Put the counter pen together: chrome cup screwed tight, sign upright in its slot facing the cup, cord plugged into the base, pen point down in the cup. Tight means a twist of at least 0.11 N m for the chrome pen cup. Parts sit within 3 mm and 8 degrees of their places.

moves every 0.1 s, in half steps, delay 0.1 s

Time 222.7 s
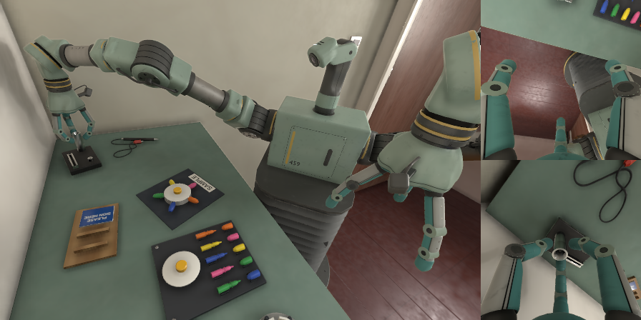C535 R378601408501600500591499458030t500477647i520512646m481511647e448538404 L566569312500600500405500532142t500582647i571459647m429459647e632532325

R503496503498350499500t500506500i496497500
R503496503499358502500t500506500m505497500
R504496501499396502500t500506500i496497500m505497500
R504496501499440502500t500501499i496498500m505497500
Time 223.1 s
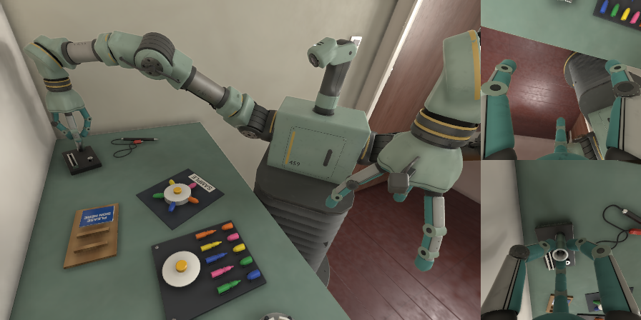C535 R378601408500600500597500523020t500482648i516509647m485509647e448535411 L566569312500600500405500532142t500582647i571459647m429459647e632532325

Ri495498500m500500499
R504498501500494500500t500507497i496498498m505497497
Rt500512496i492495495m510494495
Rt500512496i491495495m511494495
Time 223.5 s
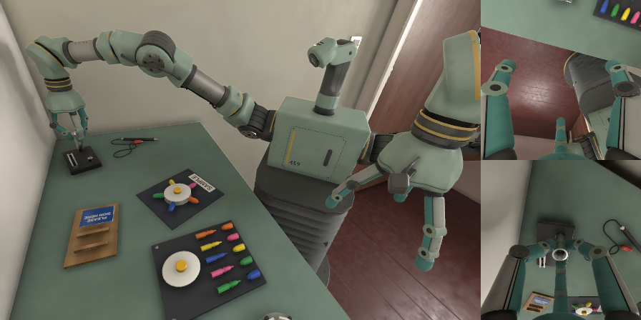C535 R378601408500600500594500533018t500483647i514508647m486508647e448534412 L566569312500600500405500532142t500582647i571459647m429459647e632532325

Rt500512495i490494494m512493494
R504496501500502500500t500512495i488493493m513492493
R504496501500526500500t500513494i487492492m514491492
R504496501500568500500e497512482
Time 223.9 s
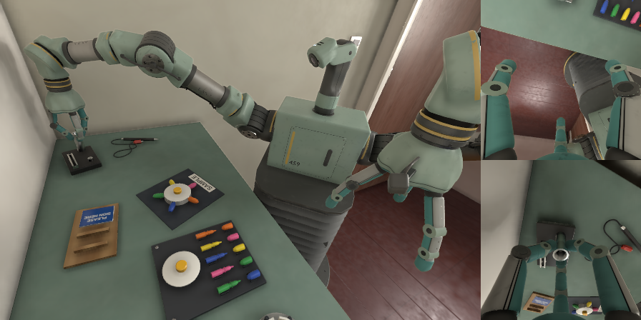C535 R378601408501600500595500531016t500483647i514508646m487509647e448535411 L566569312500600500405500532142t500582647i571459647m429459647e632532325

R504496499500608500500
R504496499500634500500m513490492
R504496499500644500500
R504496499500646500500e497526457
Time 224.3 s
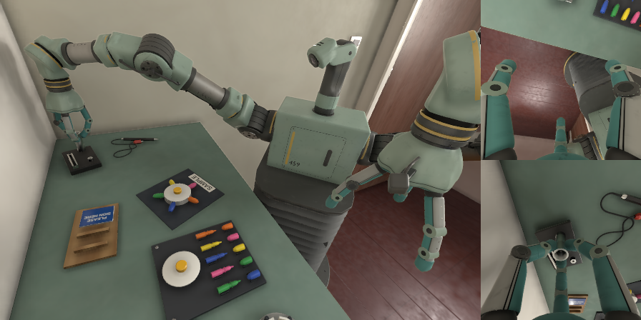C535 R378601408500600499591500458016t500483647i515507646m487508646e448537406 L566569312500600500405500532142t500582647i571459647m429459647e632532325

R504496499500646500500
R504496501500646500500
R502496501500648500500i486494493m512490493
R502496501500648500500
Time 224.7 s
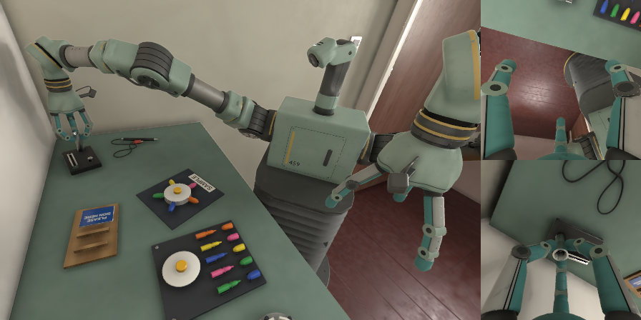C535 R378601408500600500542500409016t500483647i514507646m487508647e448541399 L566569312500600500405500532142t500582647i571459647m429459647e632532325

R502496501500648500500e489542469
R502496501500646500500
R502496501500646500500
R502496501500648500500
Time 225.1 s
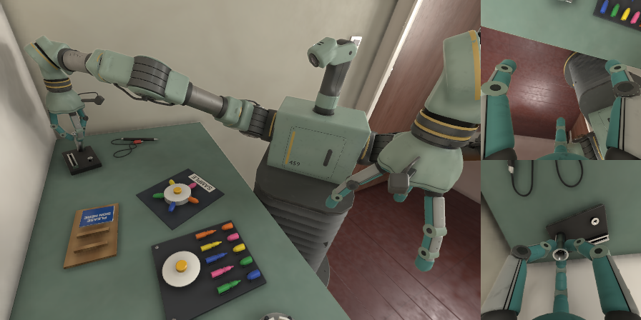C535 R378601408500600500463500407016t500483647i514507646m487508647e447548394 L566569312500600500405500532142t500582647i571459647m429459647e632532325

R502496501500648500500
R502496501499648502500i486494493m512489492e489546484
R502498501499646502500
R504498501499646502500
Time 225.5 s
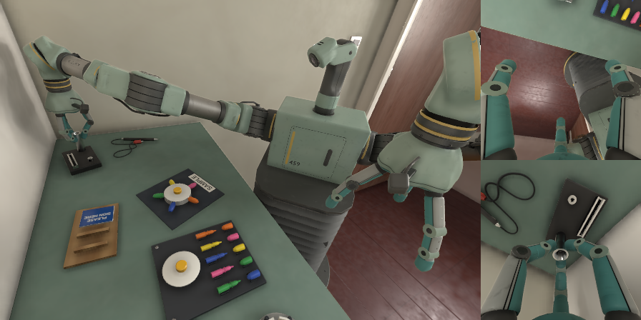C535 R378601408499600501407500463016t500483647i514507646m486508647e445555391 L566569312500600500405500532142t500582647i571459647m429459647e632532325

R504496501498648499500
R501496503498648499500
R501496503500628500500
R502496501500594500500
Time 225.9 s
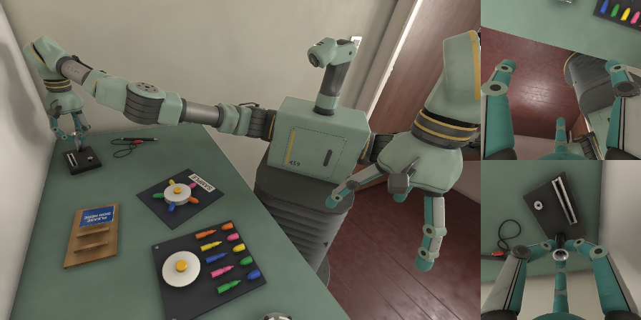C535 R378601408500600501409500541016t500483647i514508646m486508647e443563391 L566569312500600500405500532142t500582647i571459647m429459647e632532325

R504496501500556500500
R504496501499528502500
hold
hold
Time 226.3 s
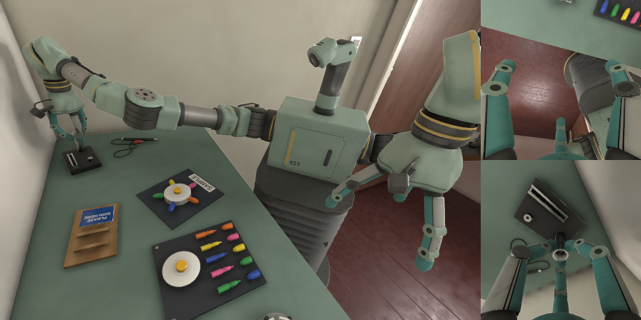C535 R378601408500600501422500562016t500484647i514508646m486508647e442565391 L566569312500600500405500532142t500582647i571459647m429459647e632532325

R502496501500500500500
hold
hold
hold
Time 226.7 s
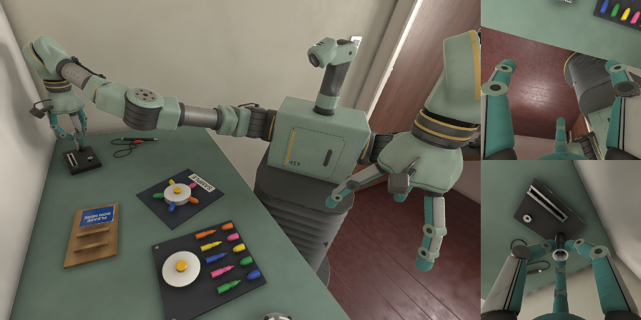C535 R378601408500600501422500562016t500484647i514508646m486508647e442565391 L566569312500600500405500532142t500582647i571459647m429459647e632532325

Rt500510496i490494495m510492494
R504496501500490500500t500503499i497498499m504497499
R504496501500452500500t500499500i501500500m499500500
R502496501500410500500t500498500i502501500m498501500e513466498
R502498501500374500500t500497499i502501499m497501499
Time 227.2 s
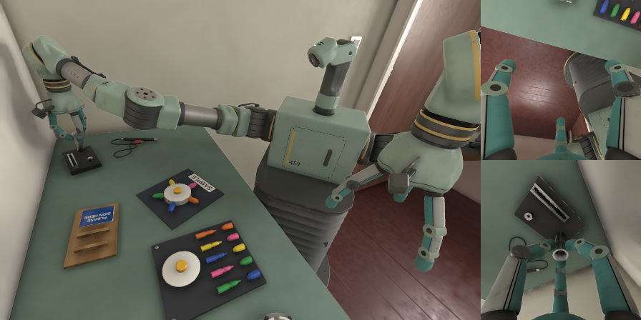C535 R378601408500600501411500546020t500481648i515509647m484508647e442563391 L566569312500600500405500532142t500582647i571459647m429459647e632532325

R502496501499358502500t500496499i503502499m497502499
R504496501499352502500t500496500i504502500m496503500
R504496501500350500500t500497500m497502500
R504496501500350500500t500499500m499501500
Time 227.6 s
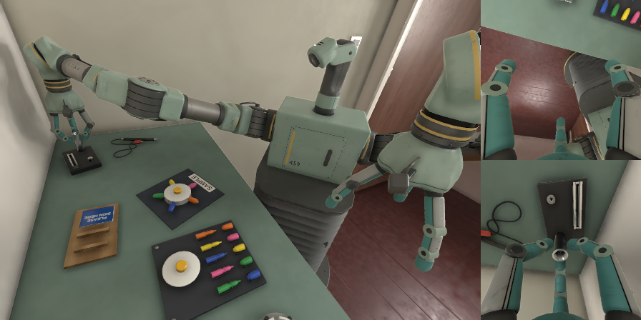C535 R378601408499600500405499469029t500477647i519511646m480511647e445555391 L566569312500600500405500532142t500582647i571459647m429459647e632532325

R503496499500348500500
R503496499500348500500e509454524
R504496499500350500500
R504496499500350500500
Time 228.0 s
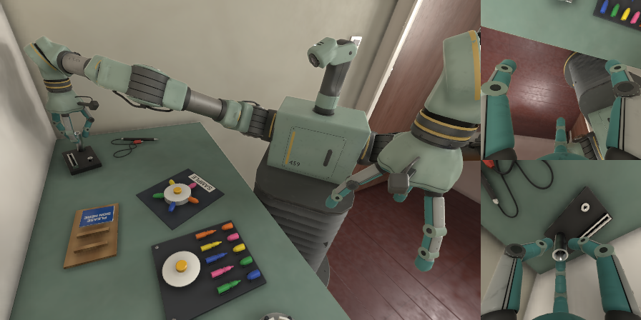C535 R378601407500600500469500405029t500477647i519511646m480511647e447548395 L566569312500600500405500532142t500582647i571459647m429459647e632532325

R504496501499350502500
R504496501499350502500
R504496501500350500500
R506496502500350500500e501468540
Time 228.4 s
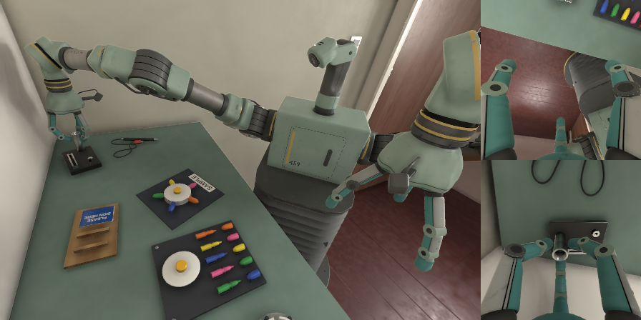C535 R378601407500600499548499413029t500477647i519511646m480511647e448542399 L566569312500600500405500532142t500582647i571459647m429459647e632532325

R504496501500348500500
R503496503500348500500
R503496503499350502500t500505500i497499501m504498500
R503496503499350502500t500506500i497498501
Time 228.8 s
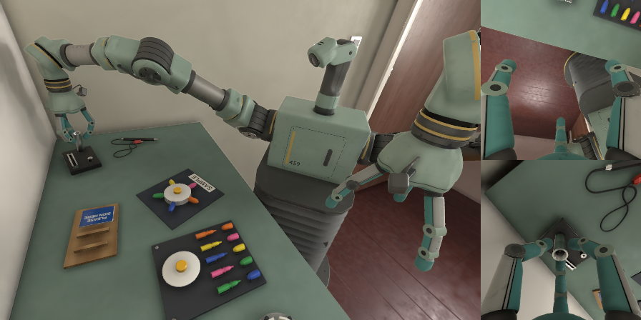C535 R378601408501600500594499467028t500478647i519511647m481511647e448537406 L566569312500600500405500532142t500582647i571459647m429459647e632532325

R504496501500358500500t500506500i496498500m505498500e496486543
R504496501500396500500i495497500m505498500
R504496501500440500500t500500499i495497500m505498500
Ri497498500m505497500
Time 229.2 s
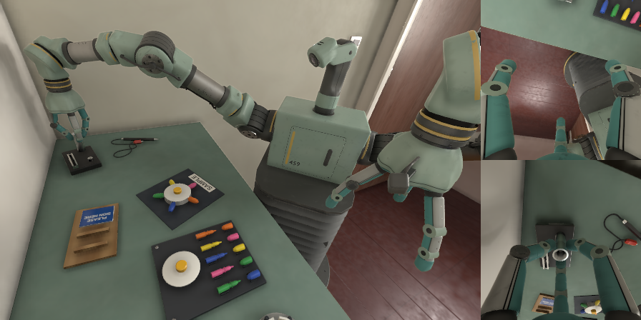C535 R378601408501600500595499532019t500481647i514509648m486508647e448534412 L566569312500600500405500532142t500582647i571459647m429459647e632532325

Rt500506498i496497497m504498498
Rt500511496i491494494m509495494
Rt500514494i486492491m513493491
hold
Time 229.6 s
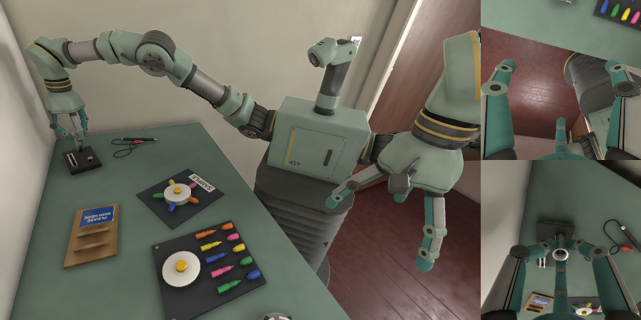C535 R378601408501600500594499533016t500483646i514508646m487508646e448534413 L566569312500600500405500532142t500582647i571459647m429459647e632532325

R504496501500502500500t500512495i486491492
R504496501500526500500i487491492
R504496501500568500500
R504496501500608500500
R504496499500634500500
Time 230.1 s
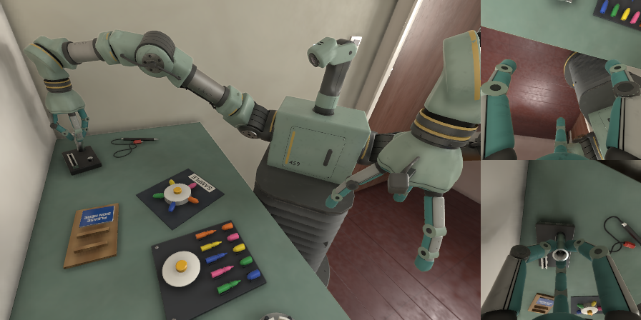C535 R378601408501600500599499514016t500483647i514508646m487508646e448535410 L566569312500600500405500532142t500582647i571459647m429459647e632532325

R504496499500644500500
R503496499500646500500e497530457
R502496501500646500500
R502496501500646500500
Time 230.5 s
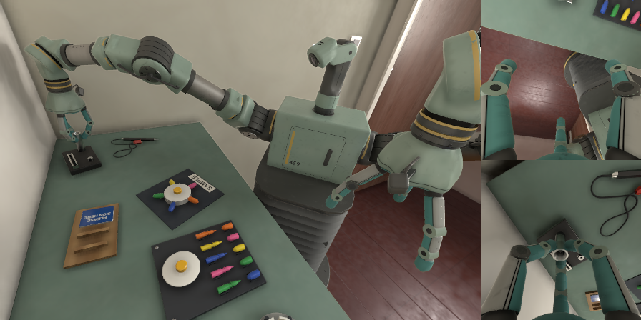C535 R378601408500600500581499441016t500483647i514508646m487508646e448539403 L566569312500600500405500532142t500582647i571459647m429459647e632532325

R502496501500648500500
R502496501500648500500e494538466
R502496501500648500500
R502496501500646500500
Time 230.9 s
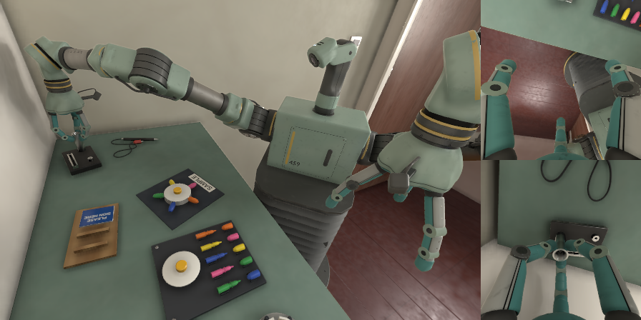C535 R378601408500600500513500401016t500483647i514508646m487508646e448544397 L566569312500600500405500532142t500582647i571459647m429459647e632532325

R502496501500646500500
R502496501500646500500
R504496501500648500500e488548479
R504496501499648502500
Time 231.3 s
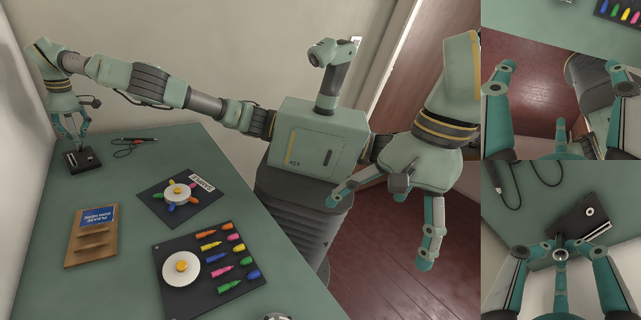C535 R378601408500600500437500422016t500483647i514508646m487508646e446552393 L566569312500600500405500532142t500582647i571459647m429459647e632532325

R504496501499648502500
R502496501500646500500
R502496501500646500500e484548497
R502496501500646500500
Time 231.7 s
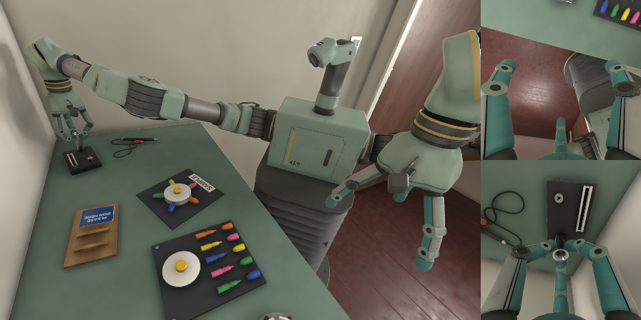C535 R378602408500600501400500492016t500484647i514508646m487508646e444559391 L566569312500600500405500532142t500582647i571459647m429459647e632532325

R504496501500628500500
R504496501499596502500
R504496501499558502500
Rm513491493
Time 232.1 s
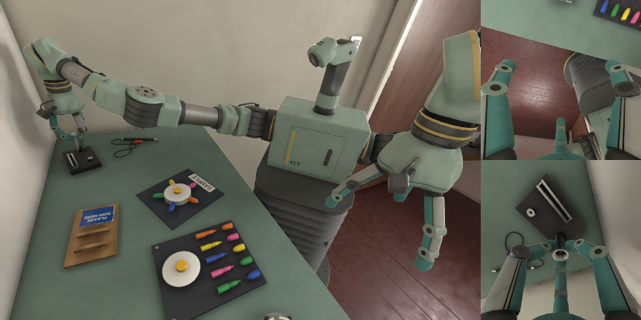C535 R378602408500600501417500556016t500484647i513508646m487508646e442565390 L566569312500600500405500532142t500582647i571459647m429459647e632532325

R502496501500510500500
hold
hold
hold
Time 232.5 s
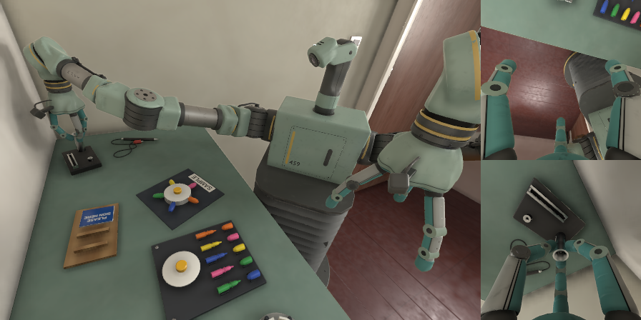C535 R378602408500600501422500562016t500484647i513508646m486508646e442565391 L566569312500600500405500532142t500582647i571459647m429459647e632532325

Rt500509497i490493495m510493495
R502496501500490500500t500503499i497498499m504498499
R502496501500456500500t500499500i501500500m499500500
R502496501500416500500t500498500i502501500m498501500
R502496501499384502500t500497499i503501499m498502499
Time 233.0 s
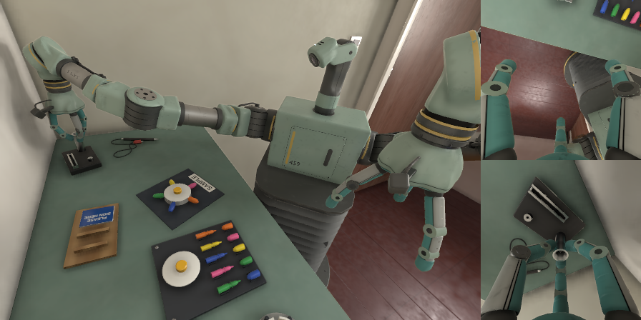C535 R378601408500600501415500553019t500482647i514509647m484508647e442563391 L566569312500600500405500532142t500582647i571459647m429459647e632532325

R504496501499368502500t500496499i504502499m497503499e515456499
R504496501500364500500t500496499i504502500m497503499
R504496499500362500500t500497500m497502500
R504496501500362500500i502501501
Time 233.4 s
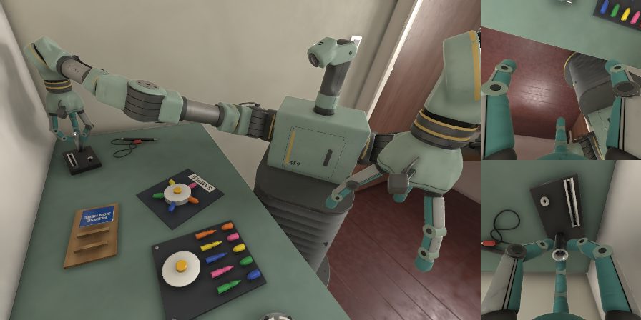C535 R378602408500600500401500485028t500478646i518511646m481511646e445556391 L566569312500600500405500532142t500582647i571459647m429459647e632532325

R504496501500360500500
R504496501500360500500e511456518
R504496499499360502500
R504496499499360502500
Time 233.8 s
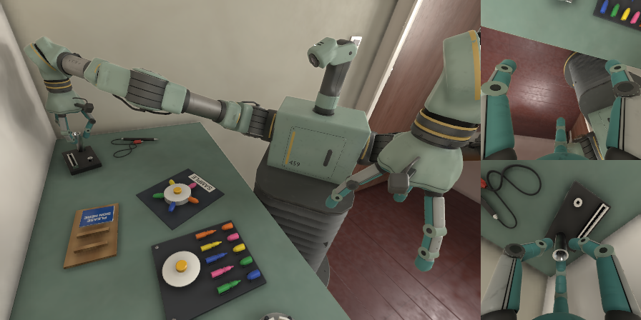C535 R378602408500600500447500415030t500477646i519512647m480512646e447549394 L566569312500600500405500532142t500582647i571459647m429459647e632532325

R504496499499362502500
R504496501500362500500
R504496501500362500500e503468535
R504496501500360500500
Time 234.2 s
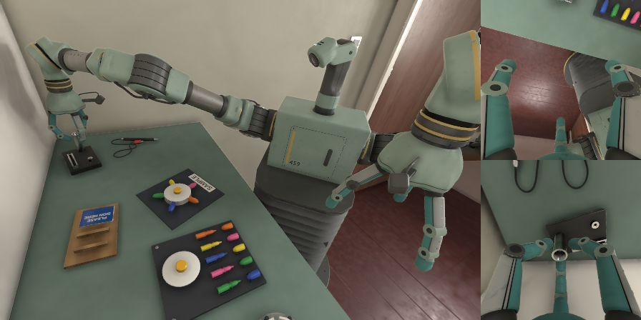C535 R378601407500600499511499401030t500477646i519512647m480512646e448543398 L566569312500600500405500532142t500582647i571459647m429459647e632532325

R504496501500360500500
R504496501499360502500
R503496503499362502500
R503496503499362502500e497480539
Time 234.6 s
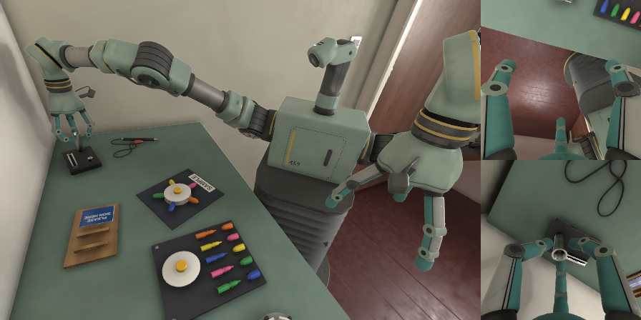C535 R378601407500600499577499436030t500477646i519512647m480512646e448538404 L566569312500600500405500532142t500582647i571459647m429459647e632532325

R503496503500362500500
R504496501500360500500
R502496501500360500500t500504500i496497500m503498501
R502496501500360500500t500505500e492492542
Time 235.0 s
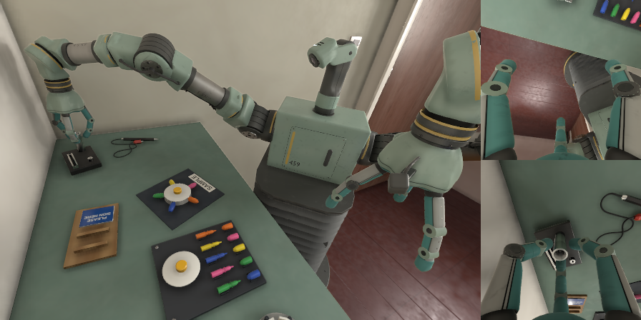C535 R378601408501600500600499507030t500477646i519512647m480512646e448535410 L566569312500600500405500532142t500582647i571459647m429459647e632532325

R501496503499368502500t500505500i495497500m504497500
R503496503499404502500t500505500i495497500m505497500
Rt500502500i495497500m505497500
R504496501500480500500t500499500i500499500m505497500
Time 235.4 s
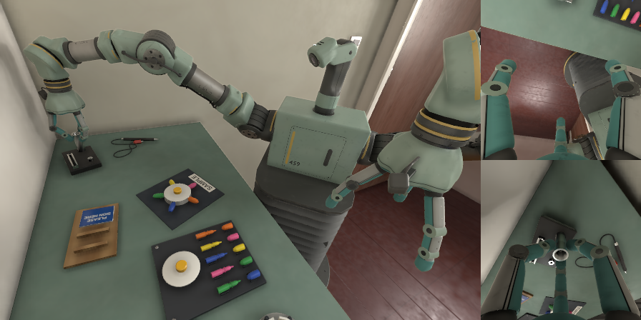C535 R378601408500600500572500569019t500482647i514509648m485509647e448533416 L566569312500600500405500532142t500582647i571459647m429459647e632532325

Rt500504498i495496497m504498498
Rt500510496i490494494m508495495
R502498501i488493494m509495494
Ri489493494
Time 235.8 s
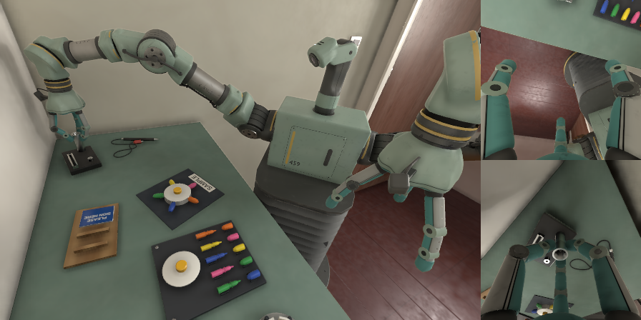C535 R378601408501600500571499571017t500483647i513509647m486508647e447534416 L566569312500600500405500532142t500582647i571459647m429459647e632532325

Ri490492494
R504496501500524500500
R504496501500562500500
R504496499500600500500
R504498499500622500500
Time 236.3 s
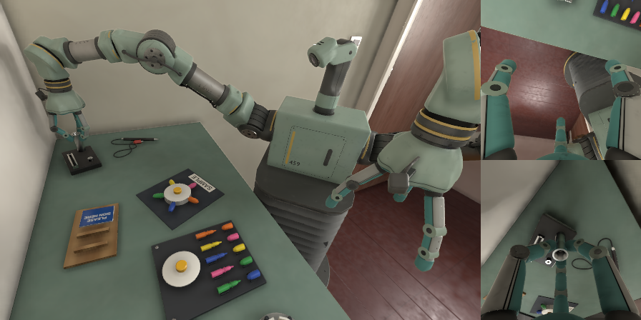C535 R378601408501600500582499558017t500482647i514508647m486509646e448534414 L566569312500600500405500532142t500582647i571459647m429459647e632532325

R504496499500632500500e501516460
R504496499500634500500t500510496i488493494m509492495
R503496499500636500500t500511495i486493493m510491494
R502498501500636500500t500512494i485493492m511491493
